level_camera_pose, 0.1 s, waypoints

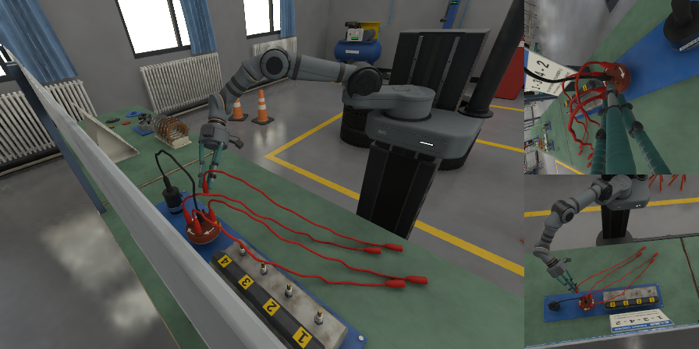R -212 458 615, -14 63 -77, -83 35 44, 20. Base. Camera 619, -4 57 82, 100 7 0
R447614404486563423417535544020 B500500500

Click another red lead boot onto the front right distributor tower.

R444620394484558420419538544000 B500501500
